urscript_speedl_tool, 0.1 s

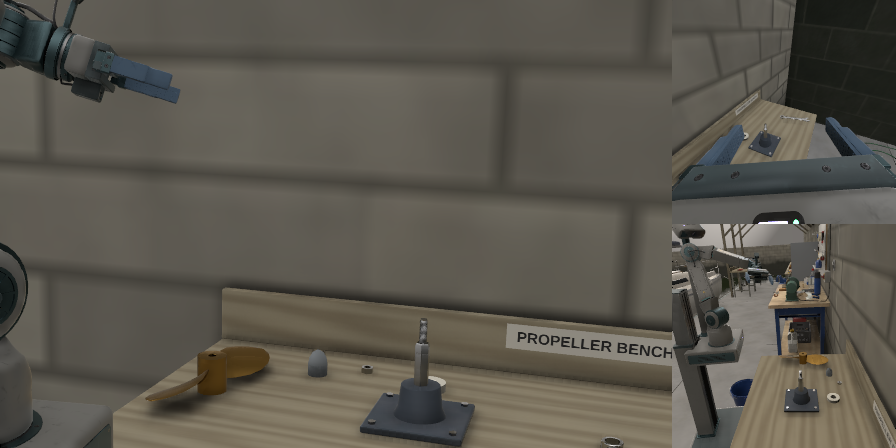R -225 22 1181, 96 27 4, 9 -17 -98, 110. Camera 1337, 0 17 99, 100 -3 0

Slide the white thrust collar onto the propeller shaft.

speedl(in_tool([-0.081, -0.099, 0.173, -0.04, -0.15, 0.09]), a=5)
rq_move(12)
